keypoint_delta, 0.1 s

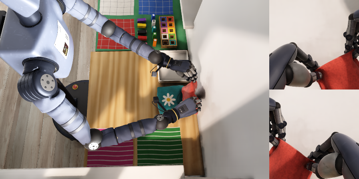R 306 1000 346, 63 64 44, 61 -76 21, 1, tips 16 37 125, 22 53 127, 2 52 126, -13 48 122, -28 49 109. L 304 998 455, 66 63 -40, -63 76 17, 1, tips 17 -39 125, 21 -56 127, 7 -55 128, -12 -47 122, -28 -49 109. Base. Camera 1985, 1 93 37, 100 -1 0

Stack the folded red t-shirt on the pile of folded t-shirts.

R487501500498501501493509499t503535483i497477490m502489494l500500500 L487502500498501499493509500t502465482i498524490m497515492r500500500l500499500 B500500500
